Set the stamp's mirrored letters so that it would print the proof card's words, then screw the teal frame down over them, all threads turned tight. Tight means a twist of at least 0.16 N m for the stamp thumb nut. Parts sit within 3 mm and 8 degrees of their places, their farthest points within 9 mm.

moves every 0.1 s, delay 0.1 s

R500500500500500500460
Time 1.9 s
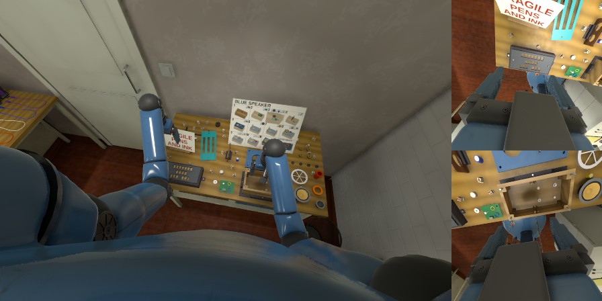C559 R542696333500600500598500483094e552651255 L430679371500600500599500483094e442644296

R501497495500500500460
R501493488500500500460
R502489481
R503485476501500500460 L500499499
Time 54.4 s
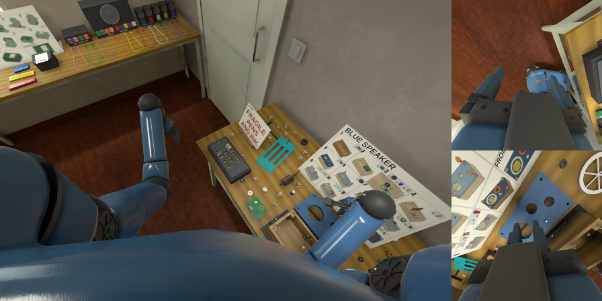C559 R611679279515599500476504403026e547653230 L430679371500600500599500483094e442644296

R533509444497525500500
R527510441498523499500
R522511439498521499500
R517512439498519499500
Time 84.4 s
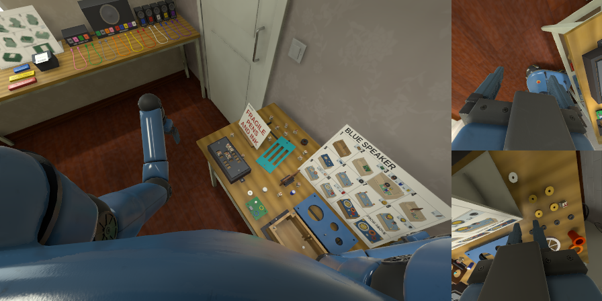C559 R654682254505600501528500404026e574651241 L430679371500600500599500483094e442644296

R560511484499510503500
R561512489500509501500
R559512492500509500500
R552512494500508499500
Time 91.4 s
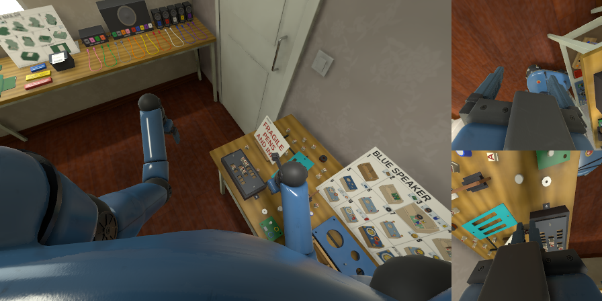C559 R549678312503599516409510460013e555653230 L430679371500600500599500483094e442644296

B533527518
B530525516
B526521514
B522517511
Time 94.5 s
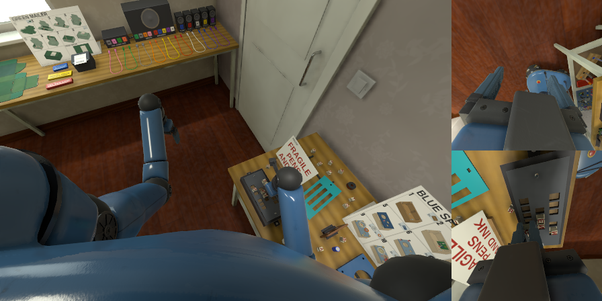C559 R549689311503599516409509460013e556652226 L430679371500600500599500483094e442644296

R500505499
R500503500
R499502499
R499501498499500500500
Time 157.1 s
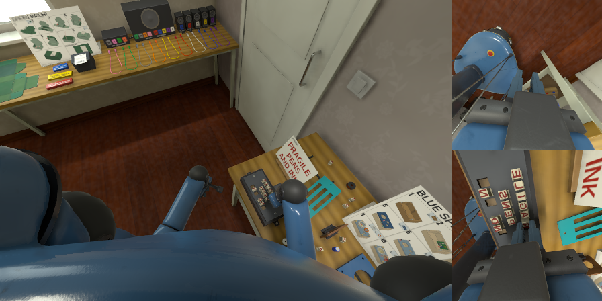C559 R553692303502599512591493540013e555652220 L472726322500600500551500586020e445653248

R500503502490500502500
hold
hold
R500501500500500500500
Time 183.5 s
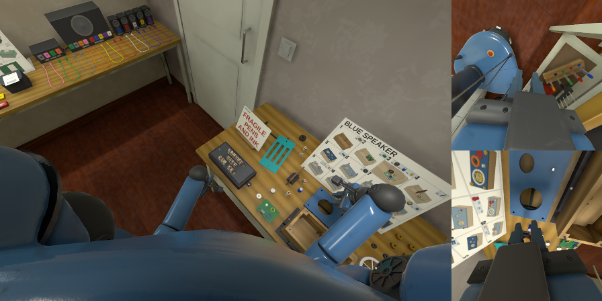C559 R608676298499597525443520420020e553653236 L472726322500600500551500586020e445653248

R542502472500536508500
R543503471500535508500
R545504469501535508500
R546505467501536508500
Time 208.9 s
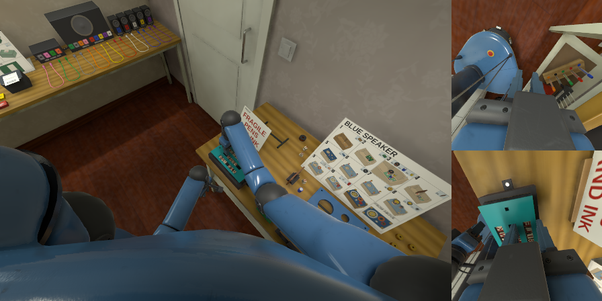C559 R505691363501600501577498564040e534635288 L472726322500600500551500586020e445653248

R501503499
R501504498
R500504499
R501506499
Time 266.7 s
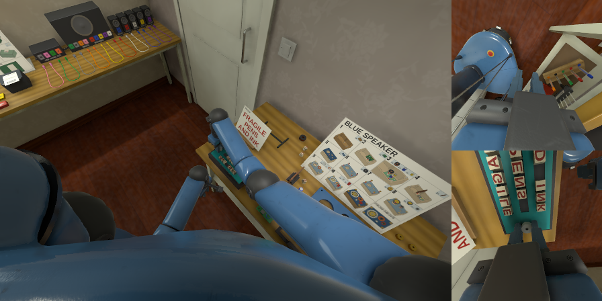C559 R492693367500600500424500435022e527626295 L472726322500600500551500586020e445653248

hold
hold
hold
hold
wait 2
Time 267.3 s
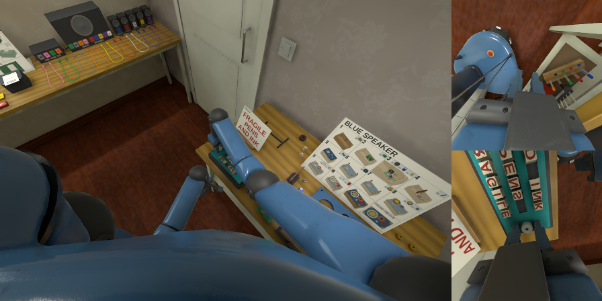C559 R492693367500600500421500439029e527626295 L472726322500600500551500586020e445653248

hold
hold
R500499499500477500500
R500499499500454500500
R500500500500447500500
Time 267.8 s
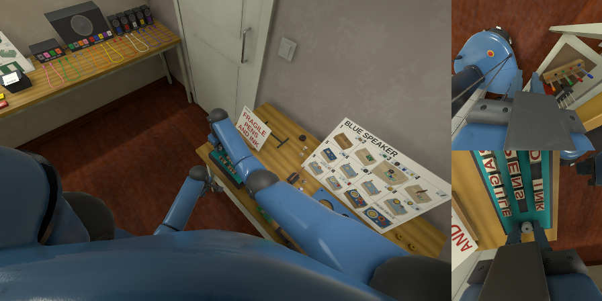C559 R492693367500600500438500422029e527627295 L472726322500600500551500586020e445653248

R500500500500446500500
R500500500500446500500
R500500500500446500483
R500499500500446500500
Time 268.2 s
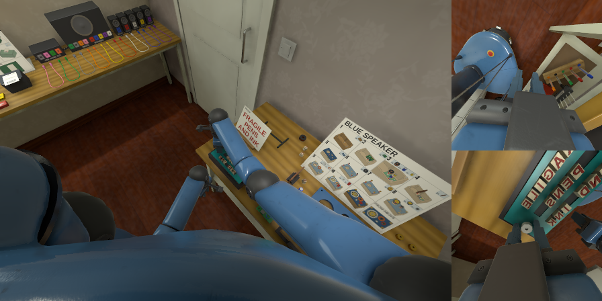C559 R492693367500600500516500401029e527627295 L472726322500600500551500586020e445653248

R500499500500450500500
R500500500500469500500
R500500500500493500500
R500500500500518500500
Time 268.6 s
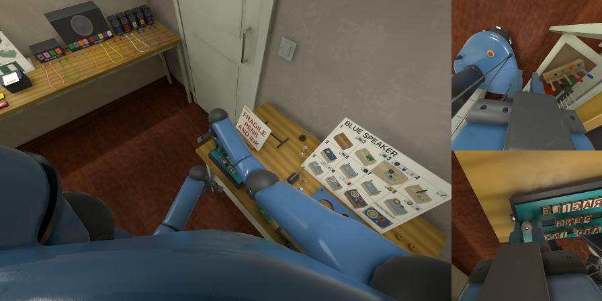C559 R492693367500600500567500426022e527626295 L472726322500600500551500586020e445653248

R500500500500536500500
R500500499500544500500
R500500499500546500500
R500500499500546500500
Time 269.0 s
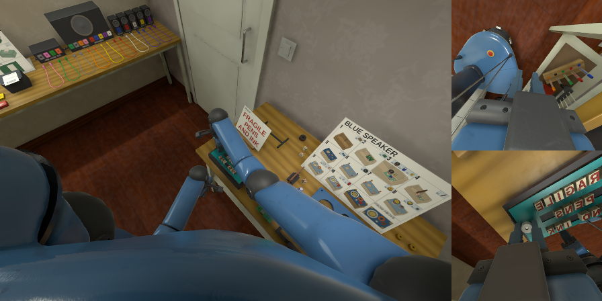C559 R492693367500600500521500402022e527627295 L472726322500600500551500586020e445653247

R501500499500546500500
R501500499500547500500
R501500498500544500500
R500500498500528500500
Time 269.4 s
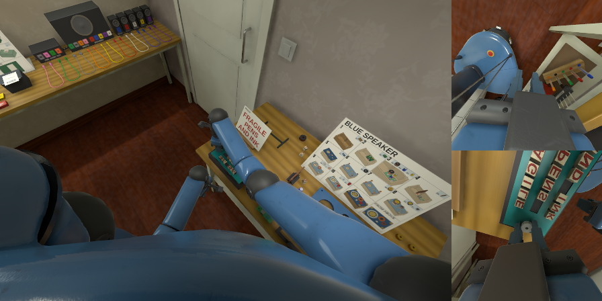C559 R492693367500600500462500407022e527626295 L472726322500600500551500586020e446653247

hold
R500500499499503500500
hold
hold
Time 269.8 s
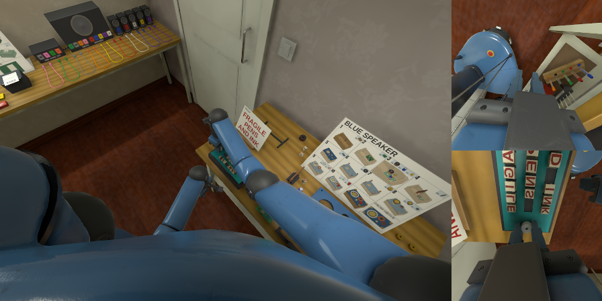C559 R492693367500600500441500419021e527626295 L472726322500600500551500586020e445653248

R500500499500508500500
R500500499500514500500
R500500499500511500500
hold
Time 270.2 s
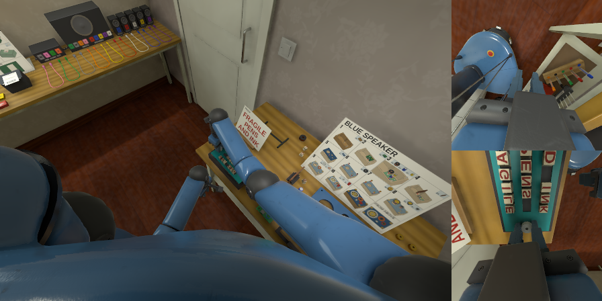C559 R492693367500600500433500426021e527627295 L472726322500600500551500586020e445653247

hold
hold
hold
R500500499500502500513
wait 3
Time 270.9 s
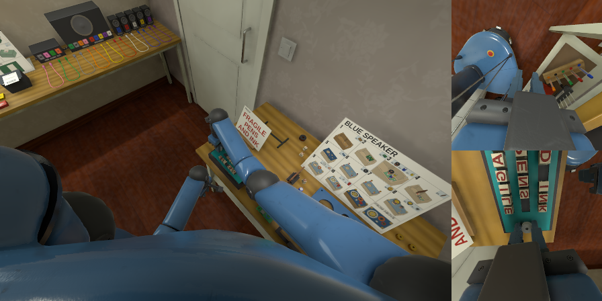C559 R492693367500600500432501427021e527627295 L472726322500600500551500586020e445653247

hold
hold
hold
hold
R500497500 L500498500
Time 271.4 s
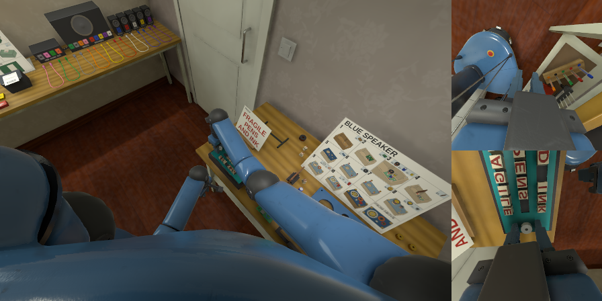C559 R492693367500600500431500428034e527627295 L472726322500600500551500586020e445653248

R500490500e500490501 L500491500e500491500
R500482500e499481501 L500482499e500482500
R499477500e500478501 L500477499e500478500
R500477499e500479500 L500476499e500479500
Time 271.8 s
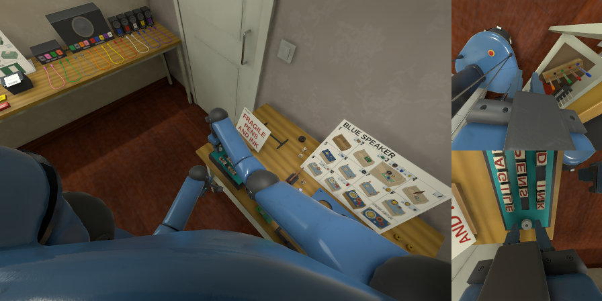C559 R492692367500600500430500428034e527625295 L472725321500600500551500586020e445652247

R500478499e500479500 L500478500e500479500
R500484500e500479501 L500485500e500480501
R500493500e500487501 L500493500e500488501
hold
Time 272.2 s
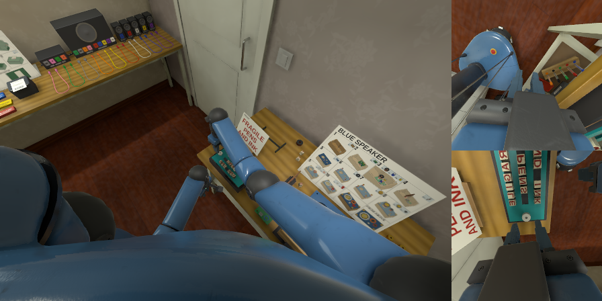C559 R492693367500600500430500428034e527626295 L472726322500600500551500586020e445653248

hold
hold
hold
R508500496500495500500
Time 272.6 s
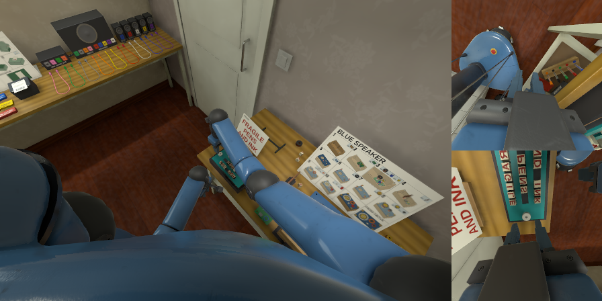C559 R492693367500600500430500428034e527627295 L472726321500600500551500586020e445653247

R518502492500488500500
R528503486500479500500
R535504481500472500500
R536504478499468500500
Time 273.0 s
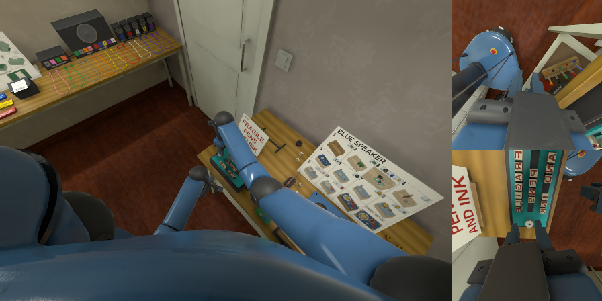C559 R501694362500600500450501413034e534636287 L472726321500600500551500586020e446653247

R533504477499467500500
R529504478500466500500
R525503478500465500500
R522502478500465499500
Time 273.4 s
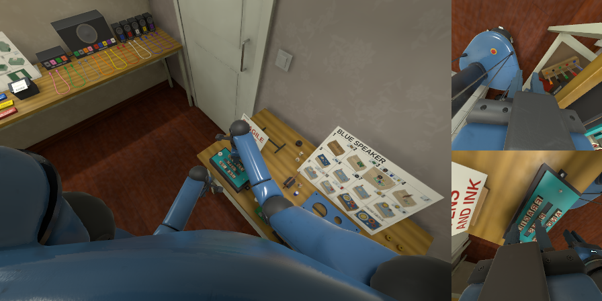C559 R514696354500600500492500400034e540642278 L472726322500600500551500586020e445653248

R520503479500465499500
R519503479499465500500
R517503478499465500500
R515502477500465500500
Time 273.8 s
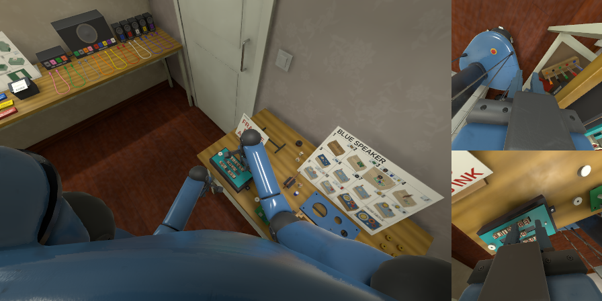C559 R524697343500600500551500414034e547649265 L472726322500600500551500586020e445653248

R515502476500466500500
R514503475499466500500
R513504473499465499500
R513504470500465499500
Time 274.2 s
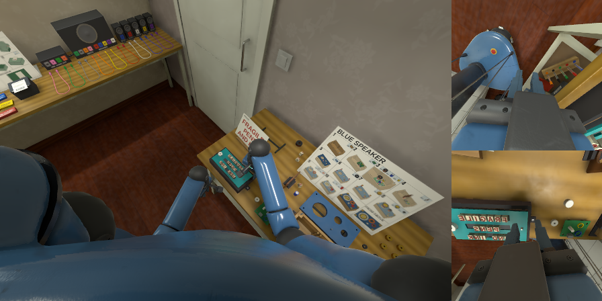C559 R531698332500600500588500452034e551652254 L472726322500600500551500586020e445653248

R513505468500465500500
R511507464500466500500
R510510463500467500500
R507517472500471500500
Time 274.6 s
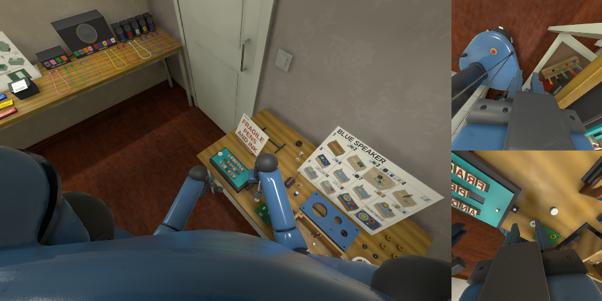C559 R536701319500600500600500496034e554653242 L472726321500600500551500586020e445653247

R503524484499477500500
R501523493499485500500
R500517499500492500500
R500509500
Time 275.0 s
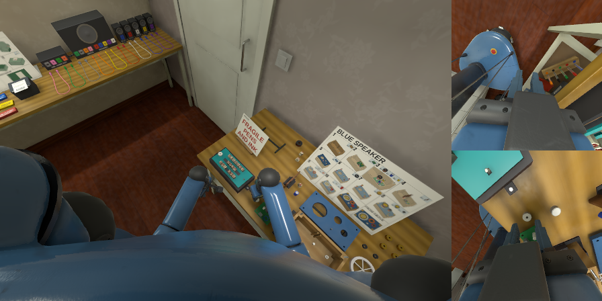C559 R538710310500600499595500532034e556653233 L472726322500600500551500586020e445653248

R500503500
hold
hold
hold
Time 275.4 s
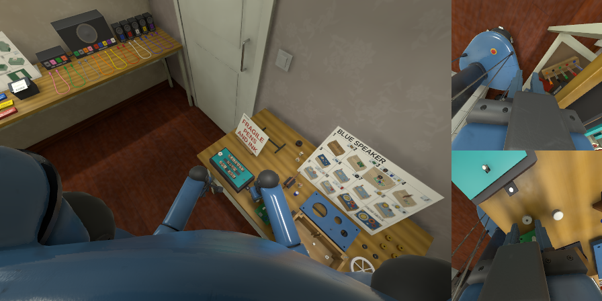C559 R538712310500600500594500534034e556653233 L472726322500600500551500586020e445653248

R500509501
R500518501
R500518501
R500514501501500500496
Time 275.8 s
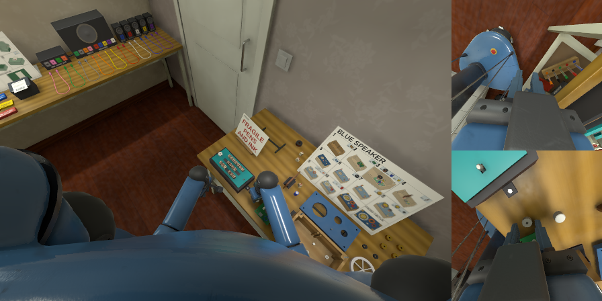C559 R538716310500600499594500534034e556653233 L472726322500600500551500586020e445653247

R500508500
R500504499
hold
R500500500500500500496
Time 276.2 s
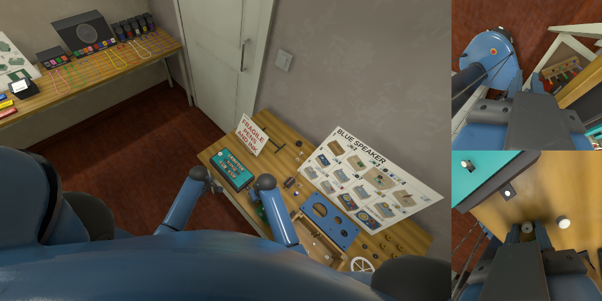C559 R538721311500600500594500534031e556653233 L472726322500600500551500586020e445653248

hold
R500499500500500500496
hold
R500500500500500500496
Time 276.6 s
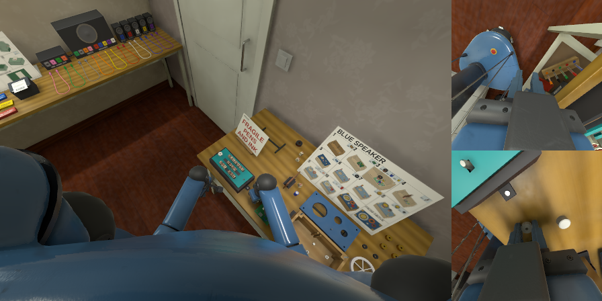C559 R538720311500600500594500534023e556653233 L472726322500600500551500586020e445653247

hold
hold
R500490500
R500481500500498500500
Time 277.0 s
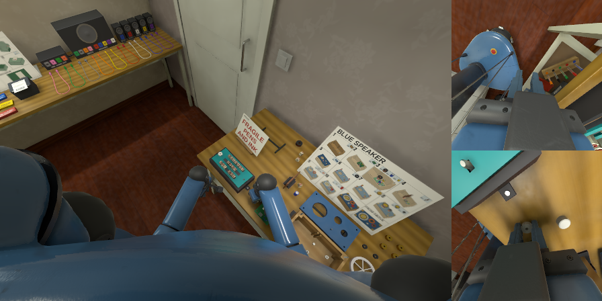C559 R538721311500600500594500534022e556653233 L472726322500600500551500586020e445653248

R499480501499489500500
R498483503499480500500
R496485506500472500500
R494485508500467500500
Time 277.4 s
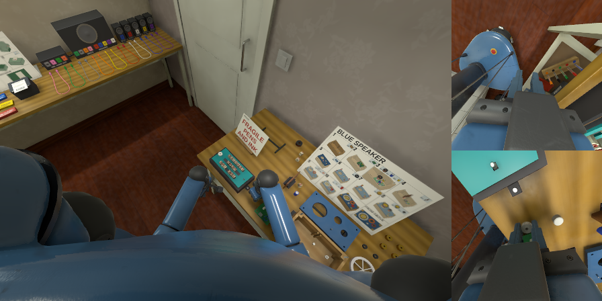C559 R537713311500600500587500549022e555653234 L472726322500600500551500586020e445653248

R494486508500465500500
R494488508500465500500
R494490508500464500500
R494491508500464500500
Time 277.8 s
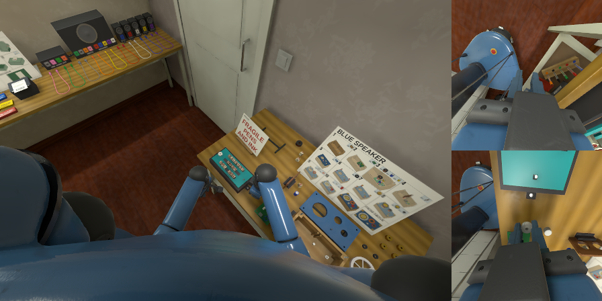C559 R535707315500600500551500586022e555653238 L472726322500600500551500586020e445653247

R494492508500465500500
R494492507500465500500
R495493507500464500500
R495493508500464500500
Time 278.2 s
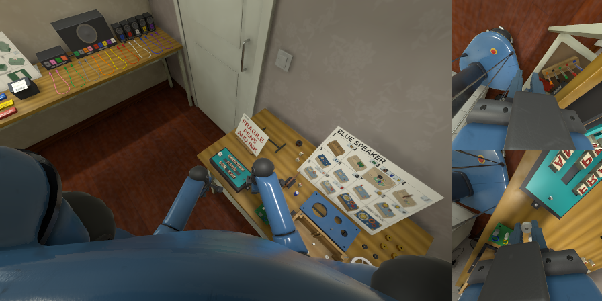C559 R532702319500600500491500600022e553653243 L472726322500600500551500586020e445653247

R494493507500464500500
R494494507500464500500
R494494508500465500500
R494493509500465500500
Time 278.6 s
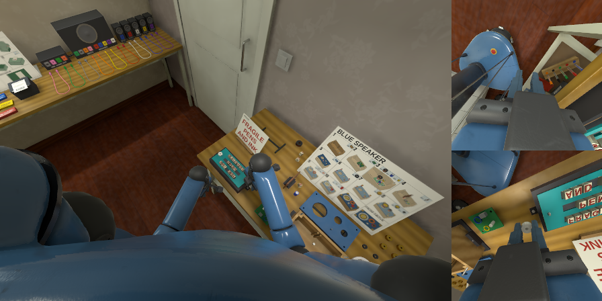C559 R530700322500600500445500584022e552653246 L472726322500600500551500586020e445653248

R493493510500464500500
R492493510500464500500
R491493511500465501500
R491493513500466501500
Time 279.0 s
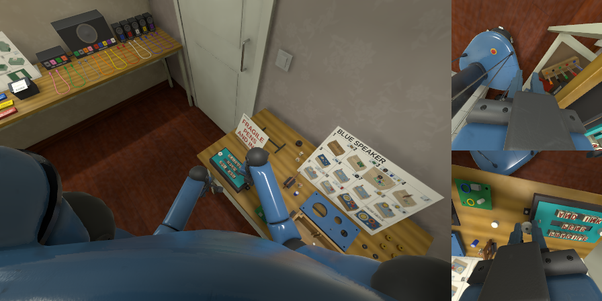C559 R526697326500600500410500543022e550652251 L472726322500600500551500586020e445653247

R491495513500470500500
R492498511500475500500
R494502507500483500500
R497506503500490500500
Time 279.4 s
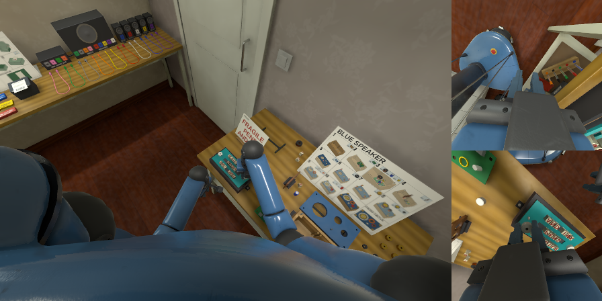C559 R522695331500600500400500498022e548651257 L472726322500600500551500586020e445653247

R499505501
R500502500
R500501500
hold
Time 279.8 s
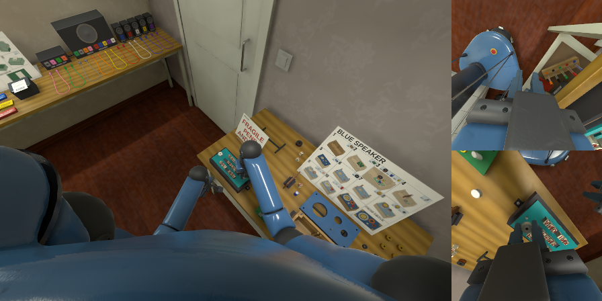C559 R522697332500600500401500489022e547651258 L472726322500600500551500586020e445653248

hold
hold
hold
R501507500500499500500
R501514500
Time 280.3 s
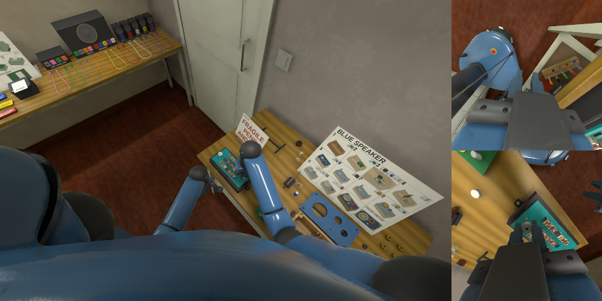C559 R522697332500600500401500489022e548651258 L472726322500600500551500586020e445653247

R500515500
R500512500501500500500
R500509500
R500506500
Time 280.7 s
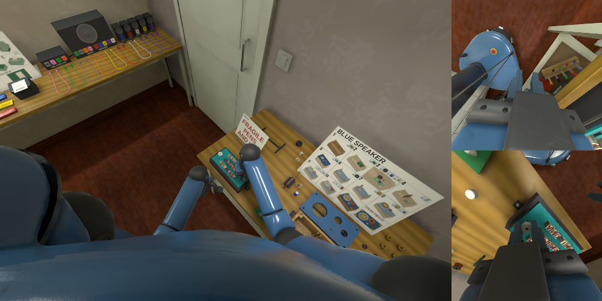C559 R522703332500600500401500488022e548651257 L472726321500600500551500586020e445653247

R500504500
R500504500
R500503500
R500503500
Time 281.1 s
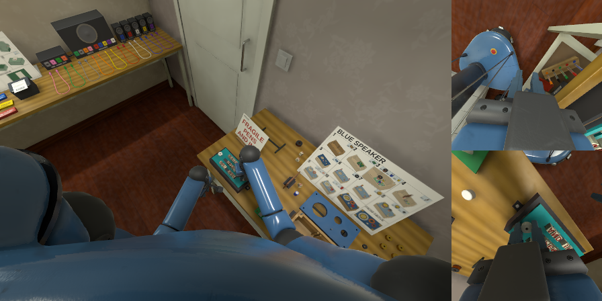C559 R522705333500600500401500488022e548651257 L472726322500600500551500586020e445653248

R500504500
R500504500500504500500
R500502500500525500500
R500502500500547500500
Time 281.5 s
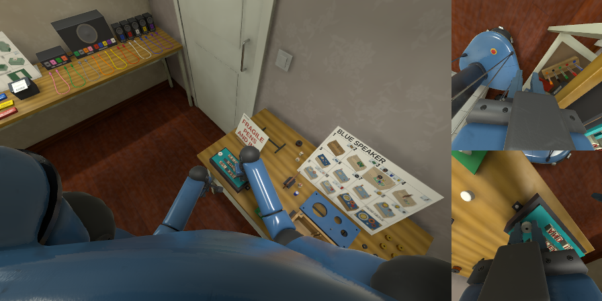C559 R522706333500600500400500496022e548651257 L472726322500600500551500586020e445653248

R501502500500556500500
R501502500500558500500
R500502500500559500500
R500502500500559500500
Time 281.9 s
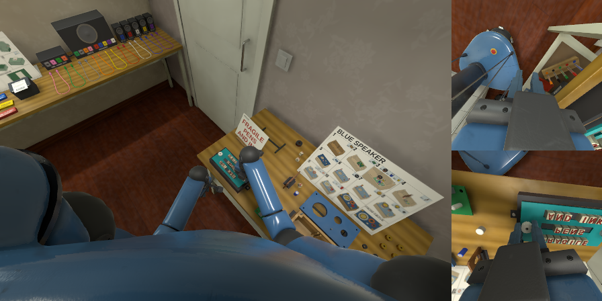C559 R522706333500600500431500572022e548651257 L472726322500600500551500586020e446653248

R500502500500559500500
R500502500500559500500
R500502500500559500500
R500502500500559500500
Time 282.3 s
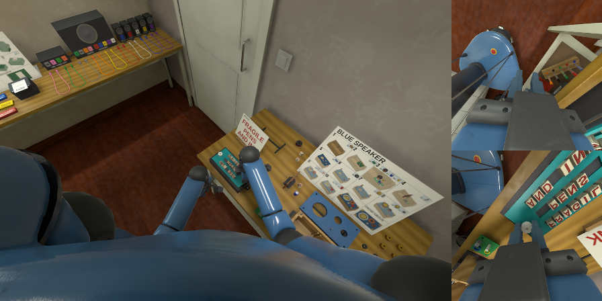C559 R522706333500600500513500599022e548651257 L472726322500600500551500586020e445653248

R500502500500559500500
R500502500501559500500
R500502500501558500500
R500502500500558500500
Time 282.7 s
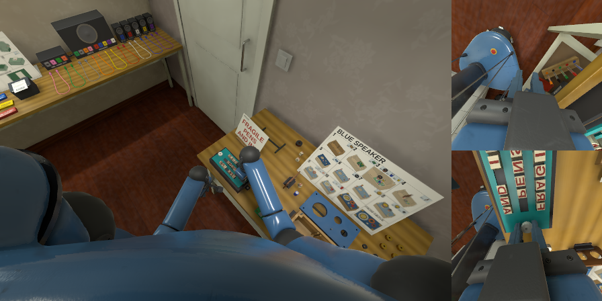C559 R522706332500600500580500561022e548651257 L472726322500600500551500586020e445653248

R500502500500559500500
R500502500500559500500
R500502501500559500500
R500502501500559500500
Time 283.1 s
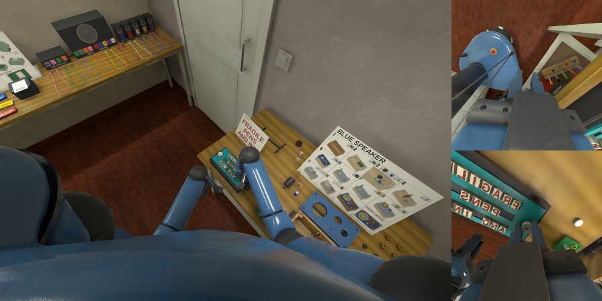C559 R522706332500600500594500466022e548651257 L472726322500600500551500586020e445653248

R500502501500559500500
R500502501500559500500
R500502501500559500500
R500502501500559500500
